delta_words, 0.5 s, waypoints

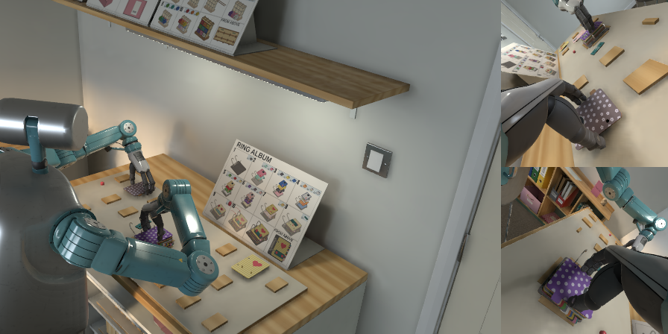R -242 946 1393, 1 100 1, -70 0 71, 58, tips 15 11 124, 21 82 126, 4 85 125. L -348 977 1739, 0 100 -1, -74 1 68, 81, tips 15 1 125, 21 -95 125, 4 -95 125. Base. Camera 1005, 3 44 90, 100 -8 0

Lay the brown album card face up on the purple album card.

R right 10 up 25 near 5 tipaway 0 open 31t500484500i500517500m500513500 L left 2 up 6 tipaway 0 close 23t500493500i500506500m500505500 B500499500
